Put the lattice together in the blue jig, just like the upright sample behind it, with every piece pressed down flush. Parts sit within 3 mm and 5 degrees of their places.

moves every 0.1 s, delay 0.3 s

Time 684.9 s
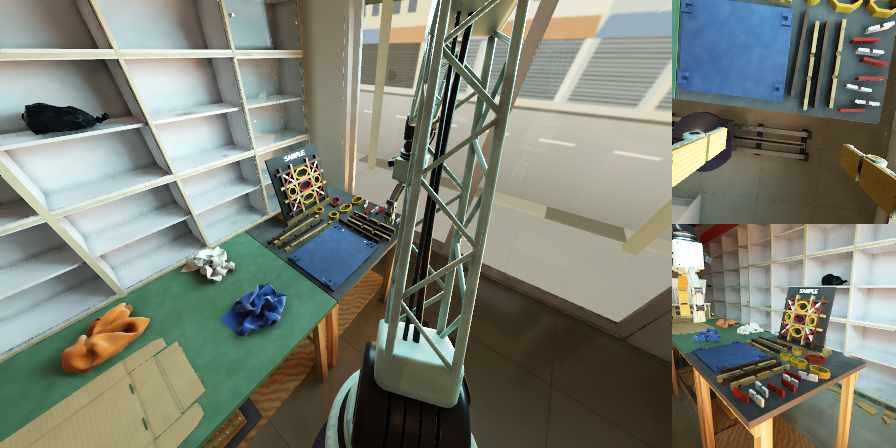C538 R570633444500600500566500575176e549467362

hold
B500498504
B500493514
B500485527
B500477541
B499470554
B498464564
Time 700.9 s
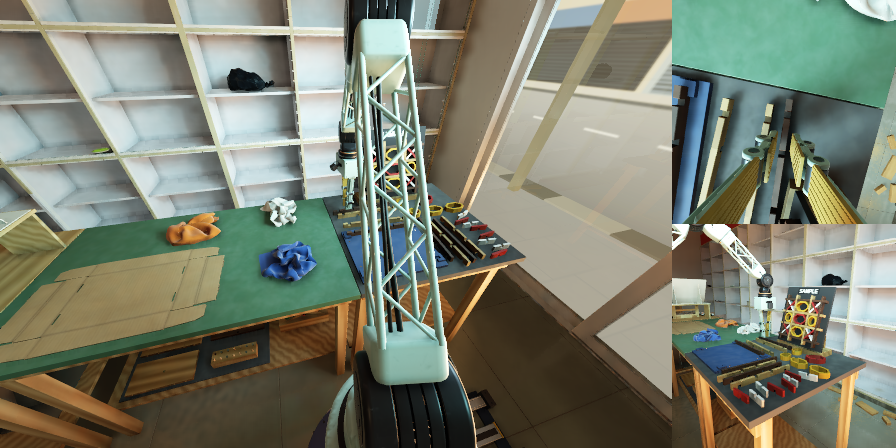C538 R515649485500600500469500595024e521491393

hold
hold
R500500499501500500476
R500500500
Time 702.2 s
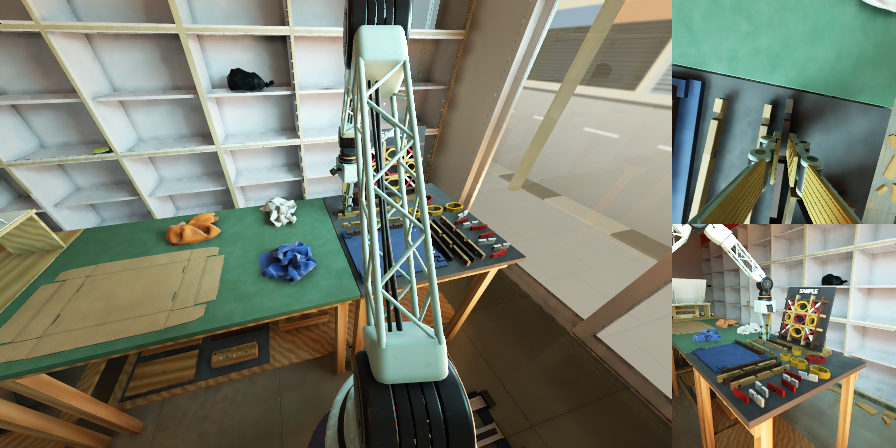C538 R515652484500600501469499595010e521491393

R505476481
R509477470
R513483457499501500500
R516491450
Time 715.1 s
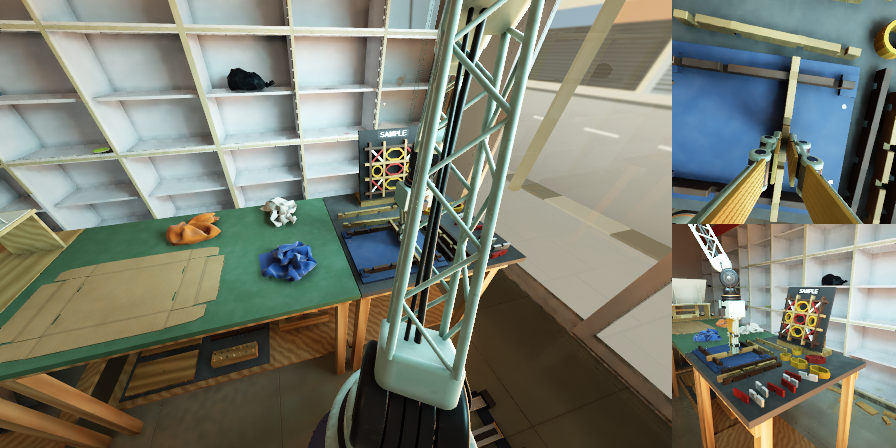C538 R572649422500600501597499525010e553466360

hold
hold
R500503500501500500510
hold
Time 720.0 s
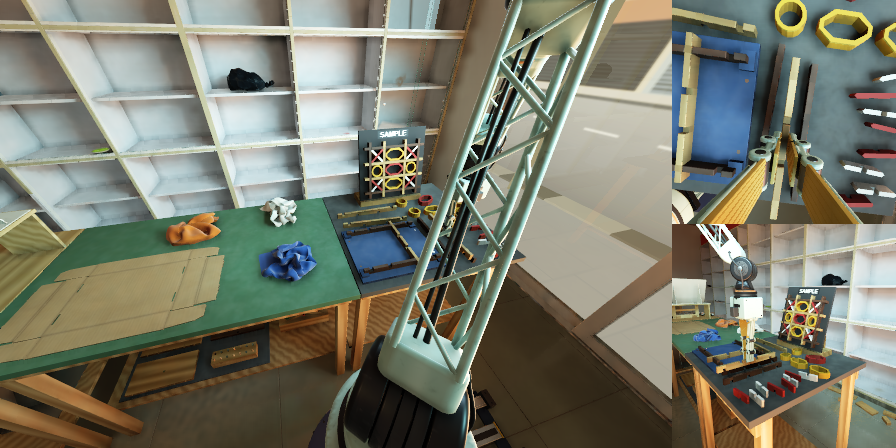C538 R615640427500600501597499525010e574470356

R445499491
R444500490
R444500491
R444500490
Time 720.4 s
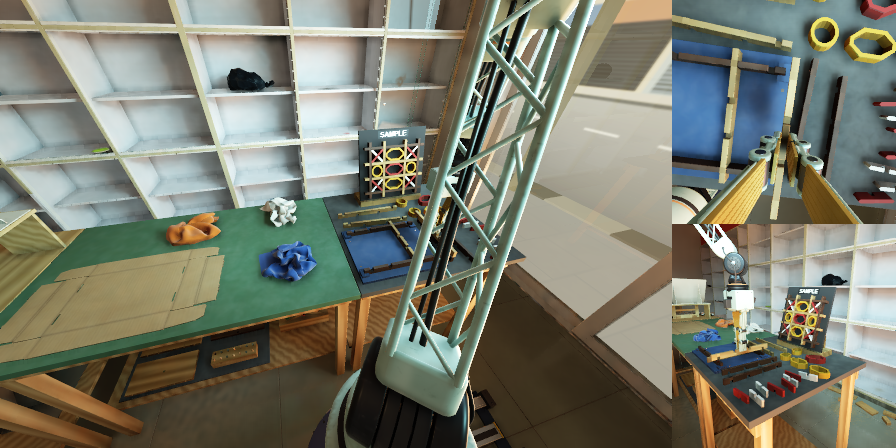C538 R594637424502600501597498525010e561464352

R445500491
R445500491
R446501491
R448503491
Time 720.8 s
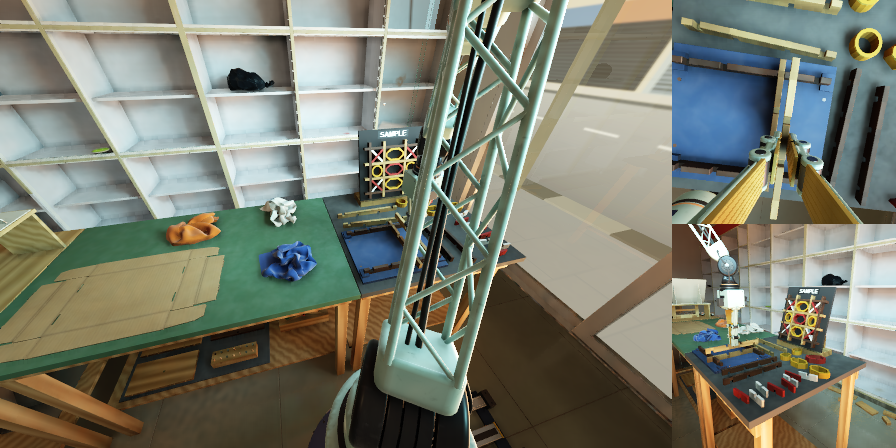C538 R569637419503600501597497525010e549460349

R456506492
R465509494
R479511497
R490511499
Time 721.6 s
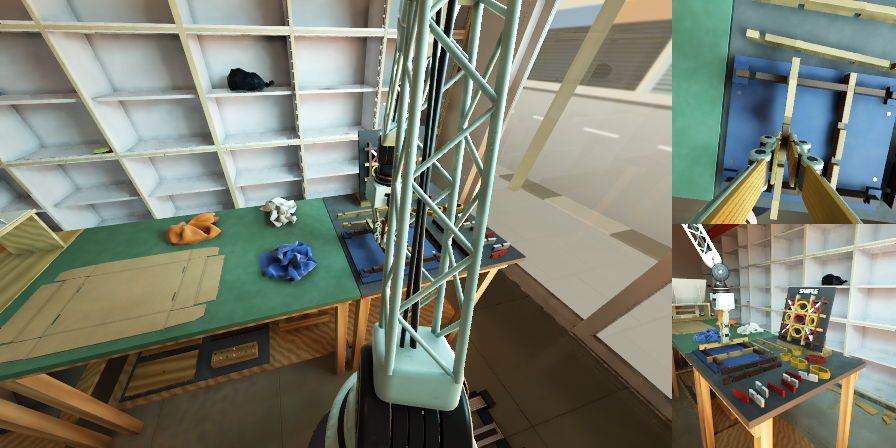C538 R545642415500600500597500525010e537459350

R498503501501500494500
R496506502502500489500
R494507503503500487500
R494504501
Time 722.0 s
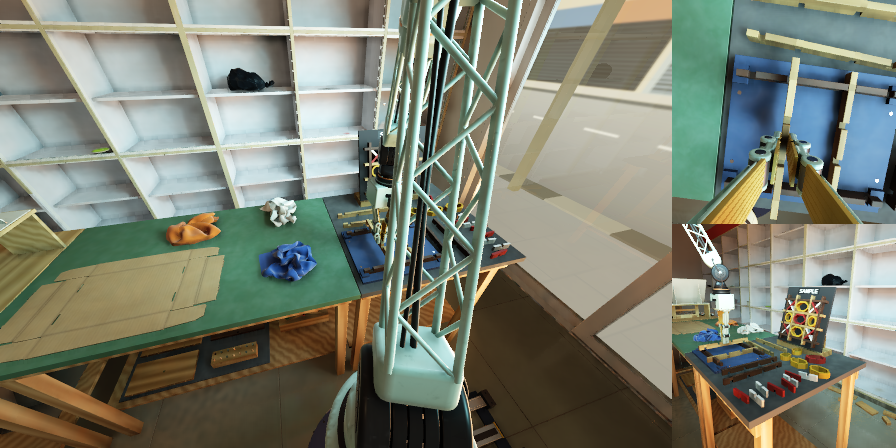C538 R545642415502600500597498525010e536459351

R496504499500500499500
R501506499498500507500
R504508500496500513500
R505507499497500512500
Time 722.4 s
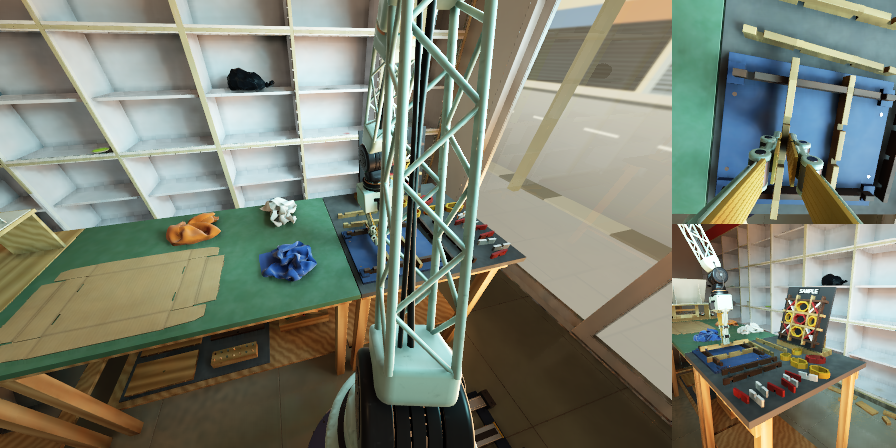C538 R543645416513599503596487525010e530460352

R503505498
R501503495
R500504497
R500506499
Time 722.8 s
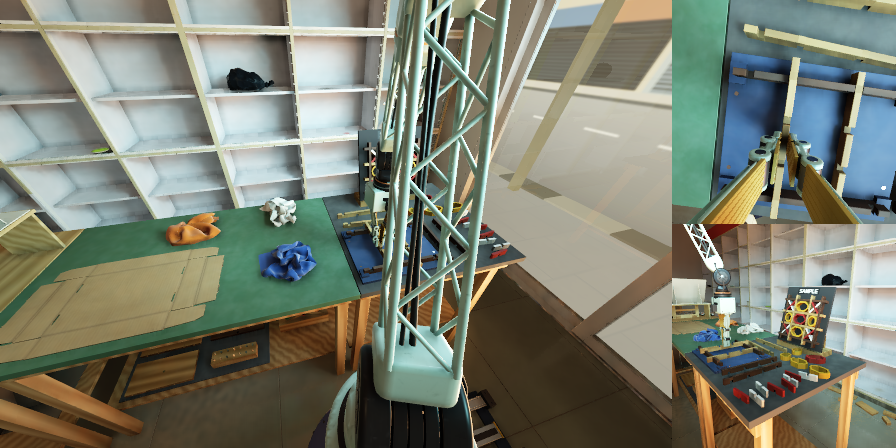C538 R544647415500600499597500525010e537461355

R500510501
R500510501
hold
hold
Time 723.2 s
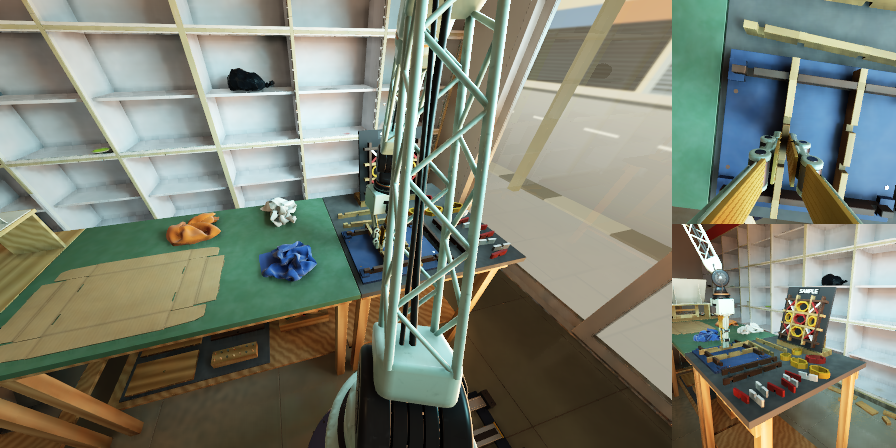C538 R544650415500600500597500525010e537463357

R500503501500500500510
hold
hold
hold
hold
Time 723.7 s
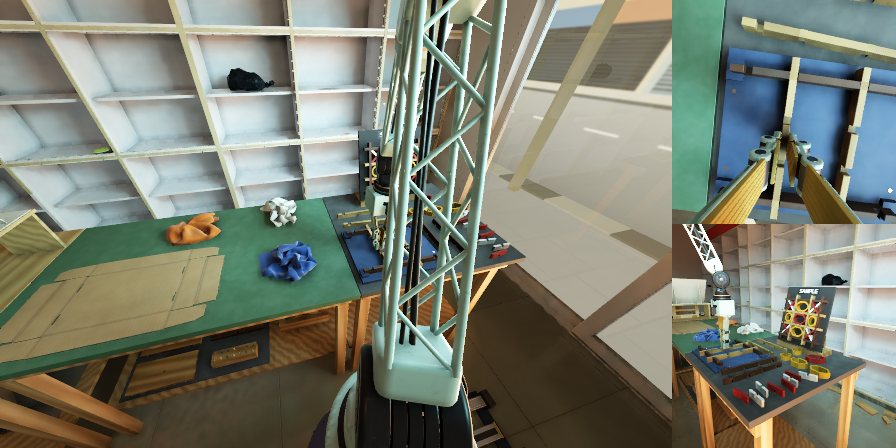C538 R544650415500600499597500525010e537463358

R500499500
R500498500
R500492500
R500485502501499500500
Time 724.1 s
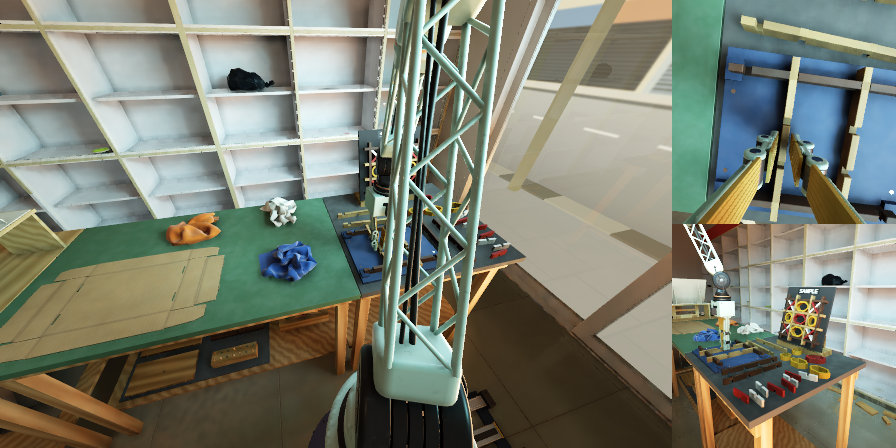C538 R544651415501600499597500525021e537463358

R501479507500494500500
R502480512500488500503
R503487518500484500500
R503495520500481500500
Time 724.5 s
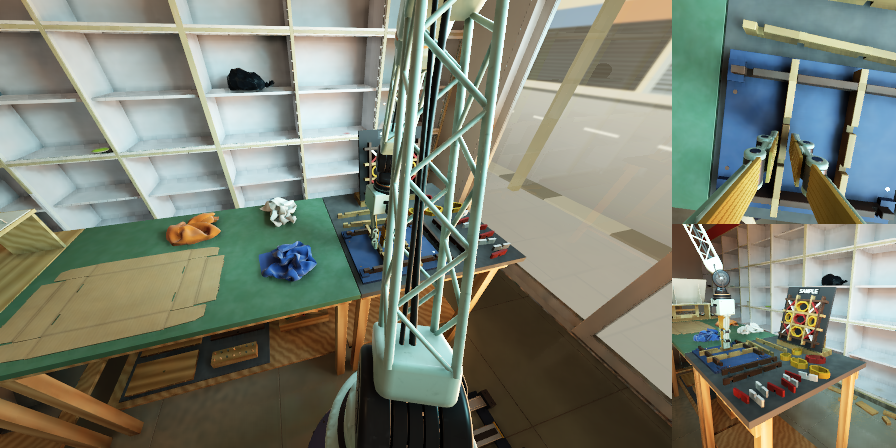C538 R544646416501600500596499526021e537461354

R503500522499480500500
R503500522500480500500
R503500522500480500500
R503501521501480500500
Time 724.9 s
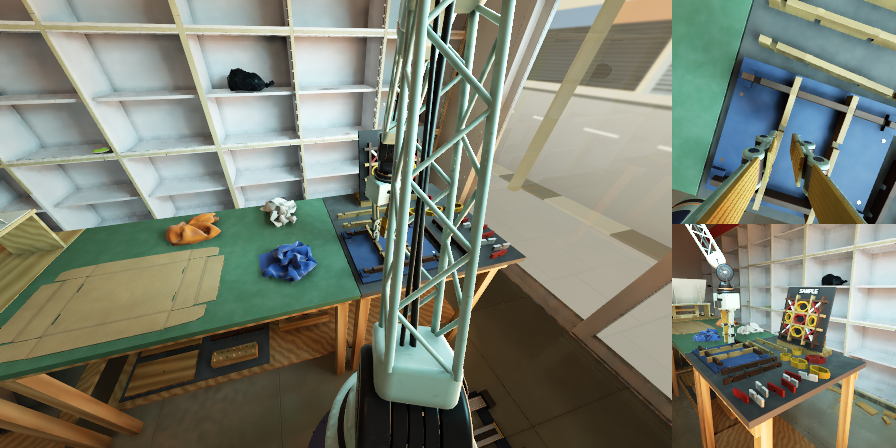C538 R545642423501600500587500549024e537462355

R503500522501480500500
R504500522501480500500
R503501522501481500500
R503500522501481500500
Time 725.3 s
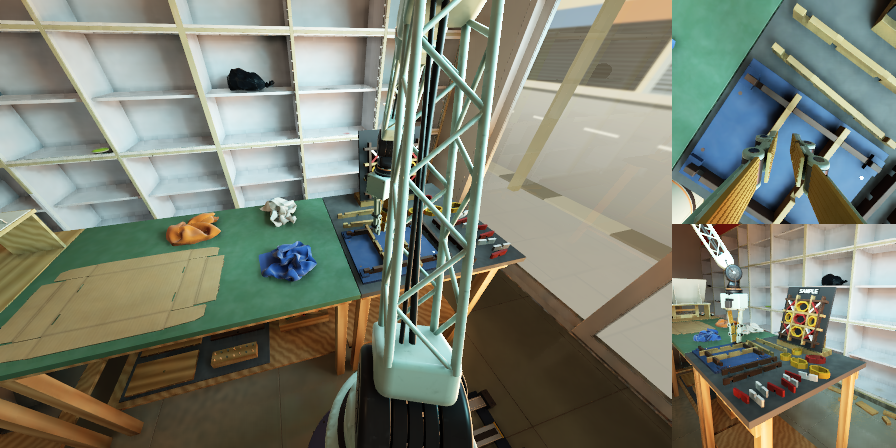C538 R547642432500600499569500572024e538465361

R503499522501480500500
R504500522501480500500
R503501521501480500500
R503500521501480500500
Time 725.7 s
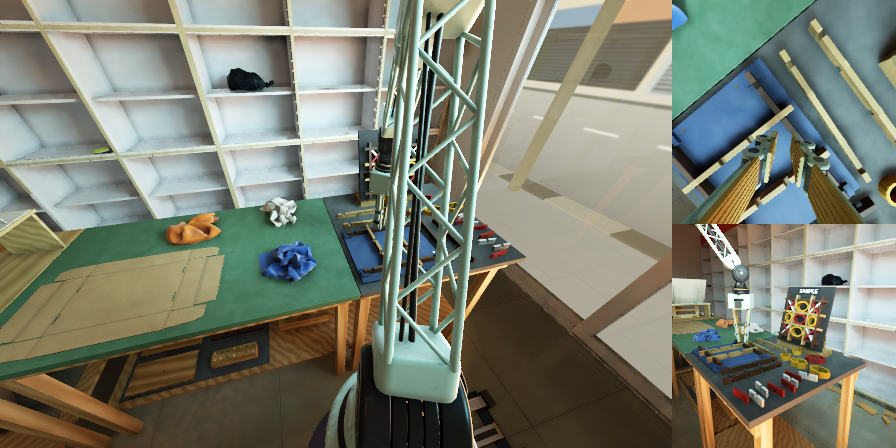C538 R548641442500600499543501590024e539468366

R503501522501480500500
R503501522501481500500
R503500522501481500500
R503502520501481500500
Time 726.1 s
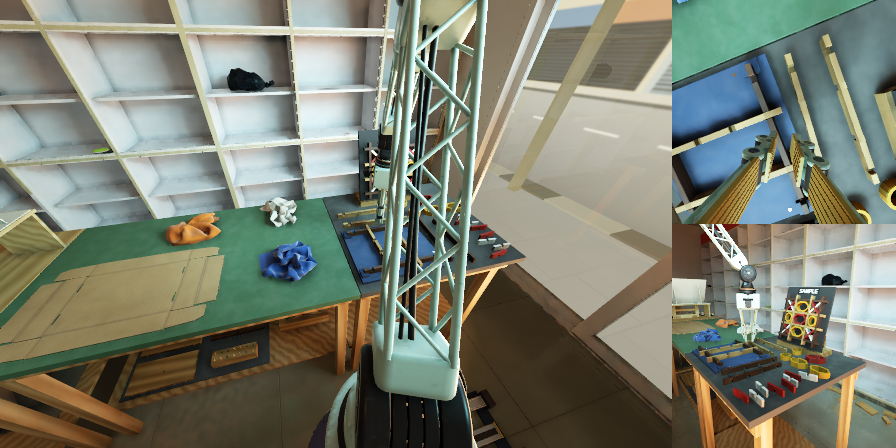C538 R549642450500600499518501598024e539472371

R503506518501483500500
R502510514501487500500
R501511509501493500500
R501511503501497500500
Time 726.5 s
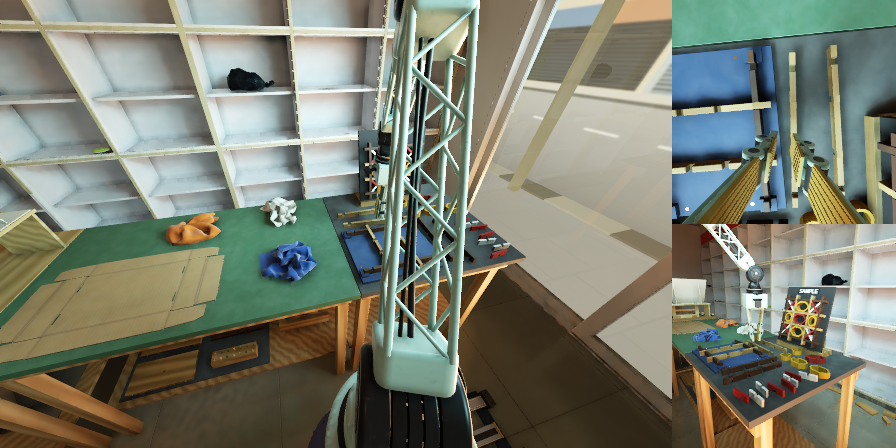C538 R551642459500600499491501600024e540476376

R500506501
hold
hold
hold
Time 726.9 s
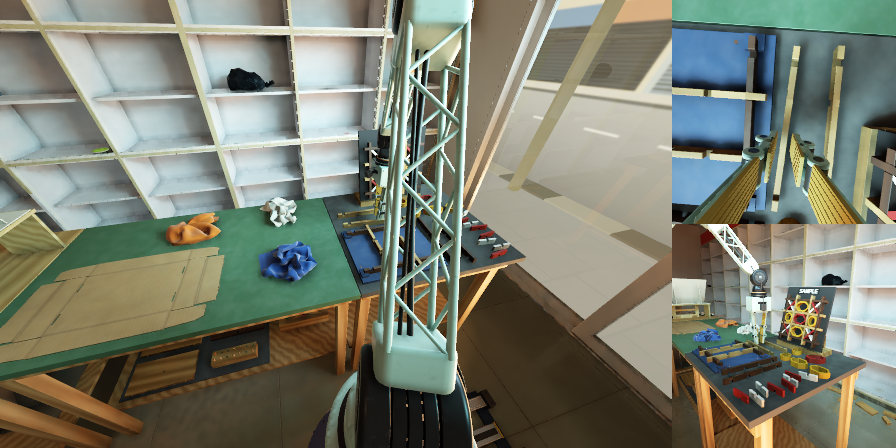C538 R551647462500600499481501598024e541479379

R501505500
R501509500
R501514500
R500515500
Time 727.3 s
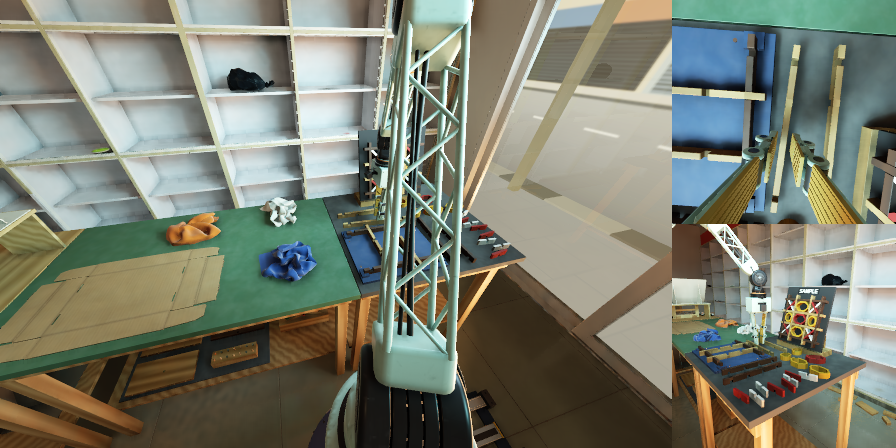C538 R551647462500600500481500598024e541479380

R500514500
R499509500
hold
R500501500
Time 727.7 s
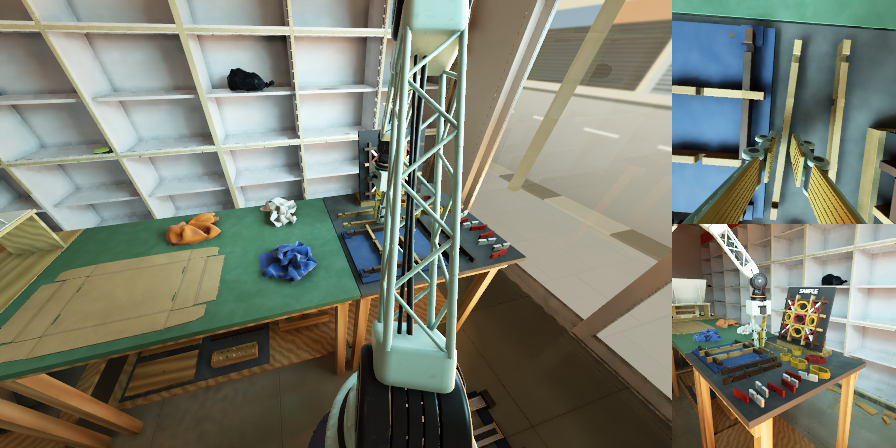C538 R551652462500600500481500598024e541482383

hold
R500500500500500500476
hold
hold
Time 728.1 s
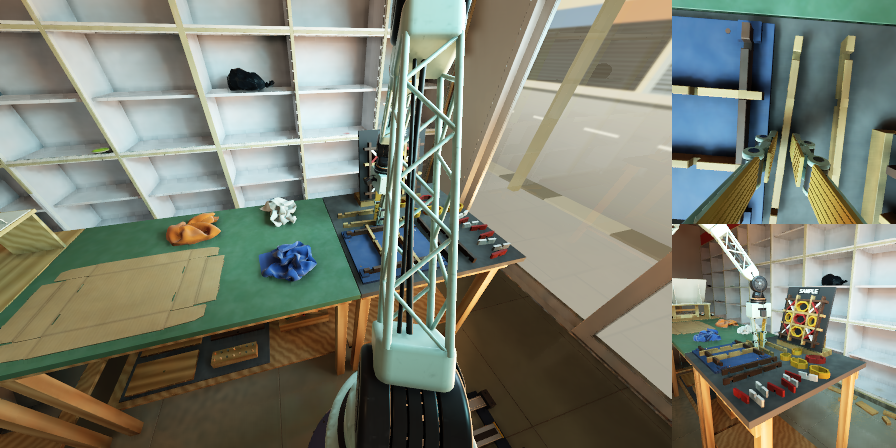C538 R551654462500600500481500598024e541482383

hold
hold
hold
R500497500
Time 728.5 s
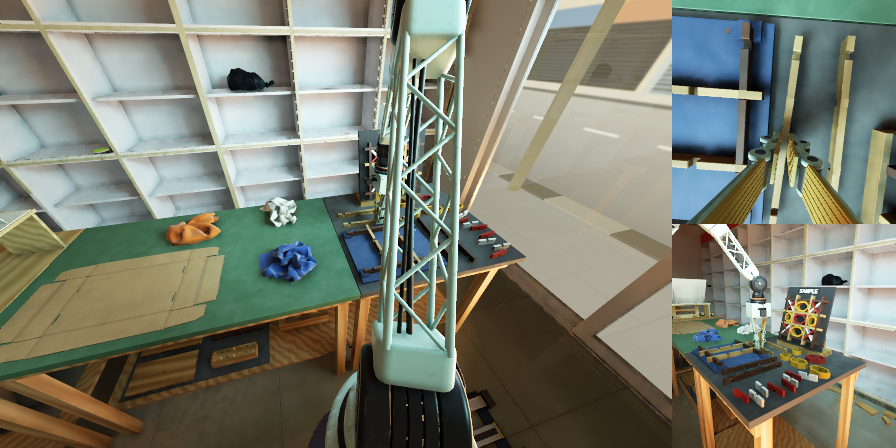C538 R551654462500600500481500598010e541482383

R500492500
R500483499
R501473498
R502469491500499500500
R505471478
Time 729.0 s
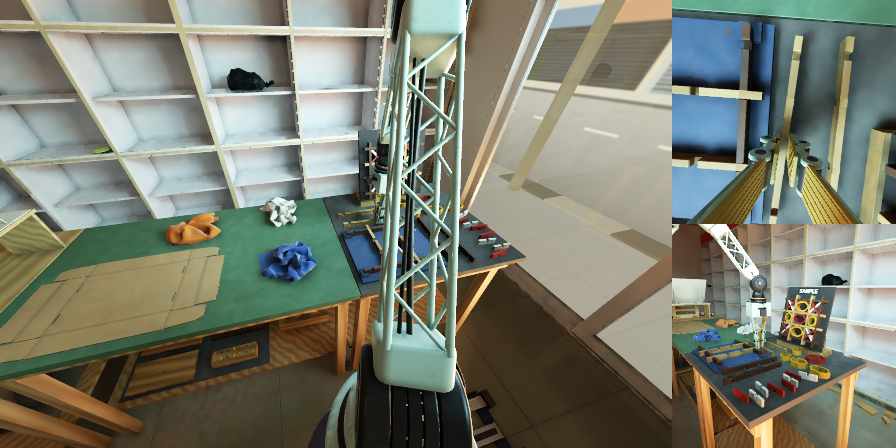C538 R551652462500600500481500598010e541480381

R507479465499498500500
R509489455499498500500
R510498451499497500500
R511501450498497500500
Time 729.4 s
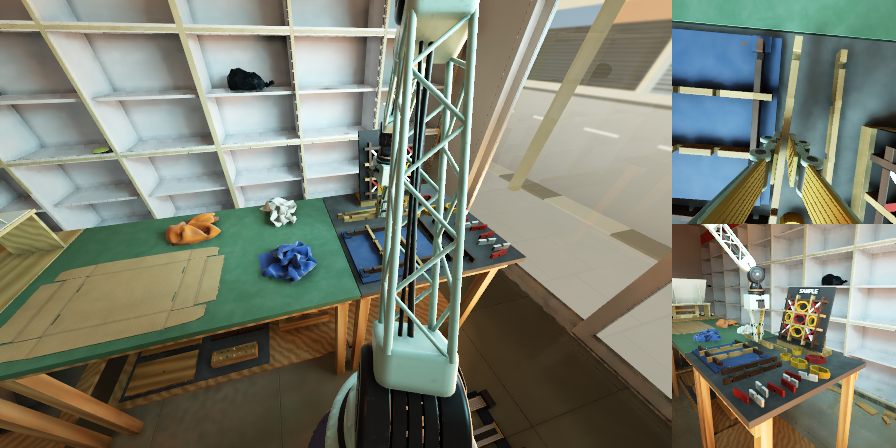C538 R553639454500600501479499598010e541471370

R509503457498498500500
R508508466
R505511478498499500500
R502511489
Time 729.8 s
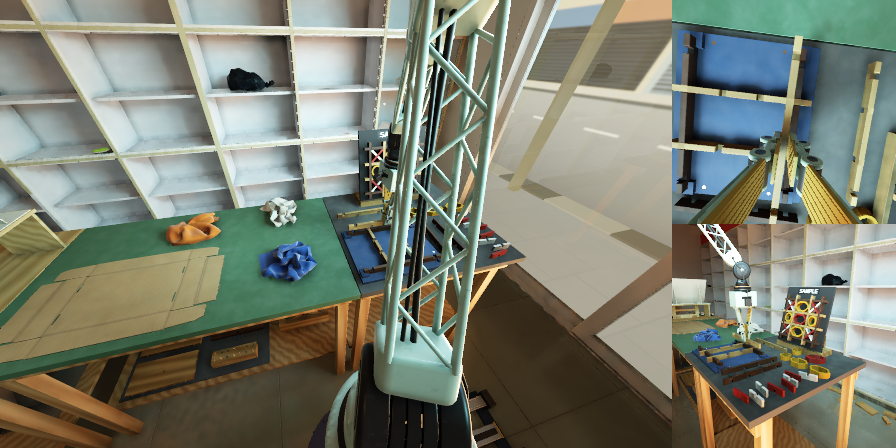C538 R557639434500600502476498597010e543464358

R501508496
hold
hold
hold
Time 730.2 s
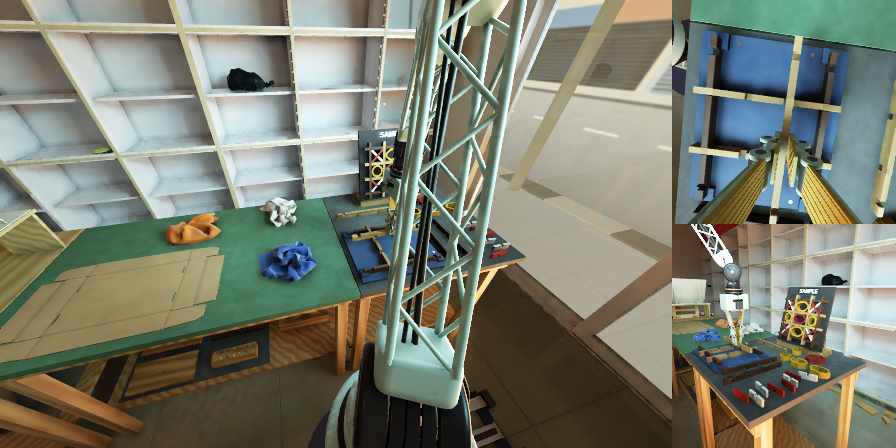C538 R558643428500600501475499597010e545464358

hold
R497504501492500498500
R495507501486500496500
R496508504487500496500
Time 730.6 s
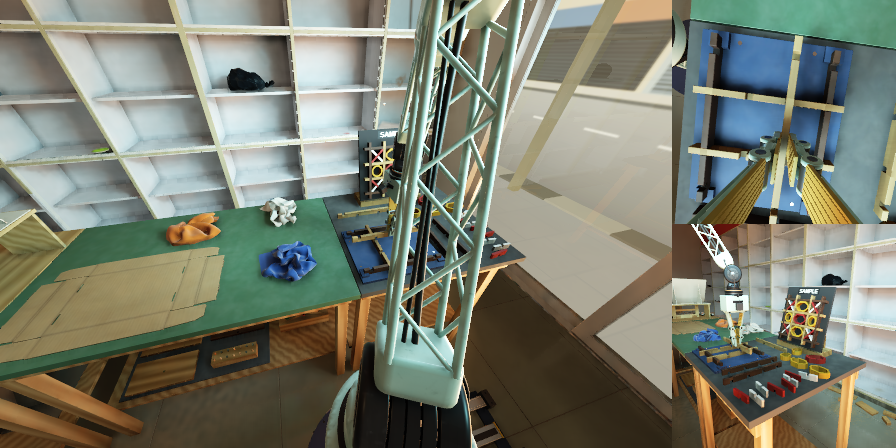C538 R558643428500600500475500597010e545464359

R498505504496500498500
R500507501508500502500
R501509496514500504500
R504505497512500503500
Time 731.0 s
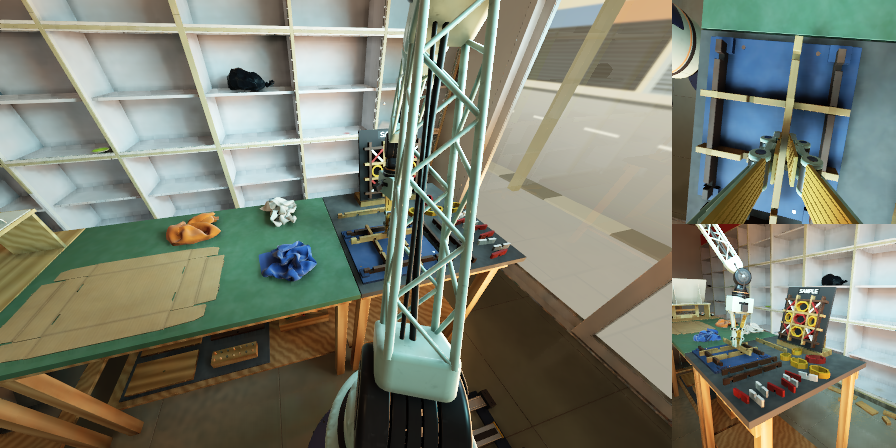C538 R557646429504599487475514596010e542470368

R505503499
R505504501
R503506501
R501510501
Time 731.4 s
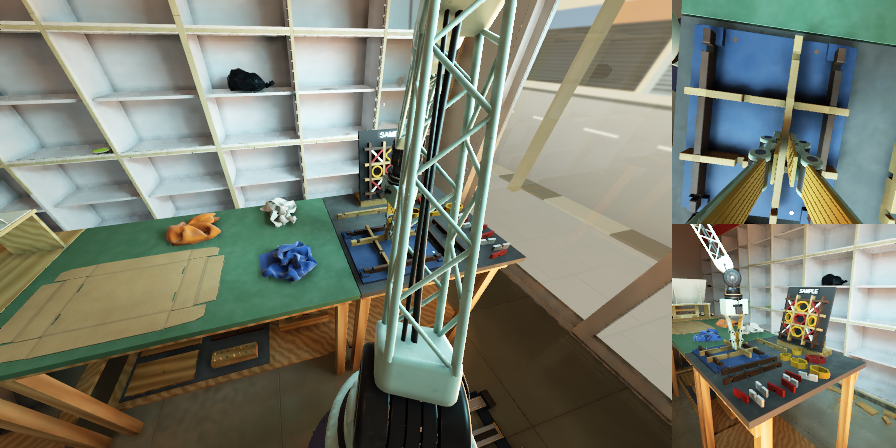C538 R558648428500600501475499597010e545466362

R499510500
R498507499
hold
hold
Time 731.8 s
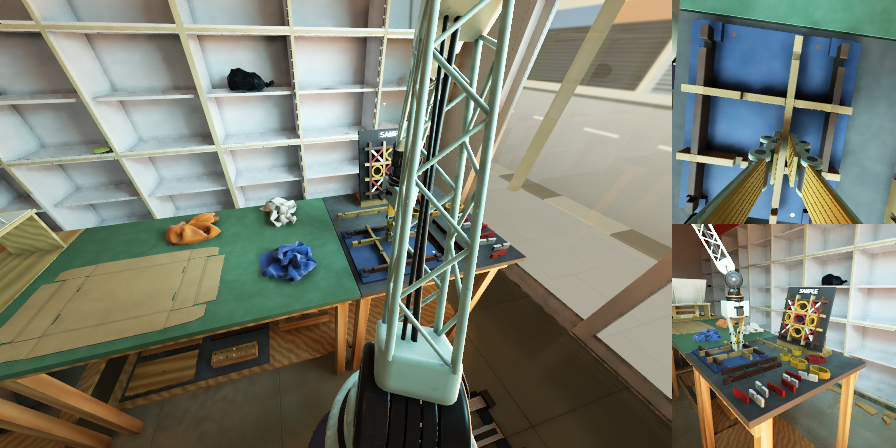C538 R559651428501600500475500597011e545468365

hold
R500504500500500500510
hold
hold
hold
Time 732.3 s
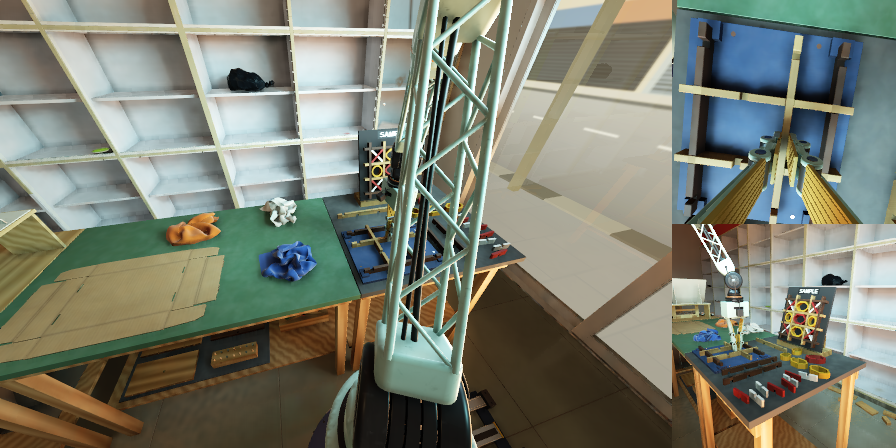C538 R558651428501600500475500597010e545468365

hold
hold
R500496500
R500491500
